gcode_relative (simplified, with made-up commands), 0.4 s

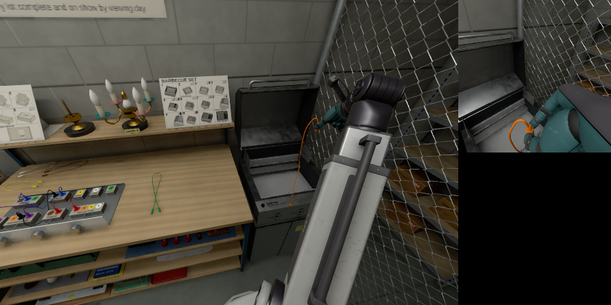R 471 -287 543, 46 29 -84, 46 -89 -6, 0, tips 14 38 121, 16 60 122, 7 33 72, -8 29 65, -18 31 58. Base. Camera 36 149 826, 77 -18 -61, -23 -97 0

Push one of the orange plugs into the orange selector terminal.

G91 G1 X0.7 Y0.2 Z-0.2
M100 (base) -5.5 50.4 0.0
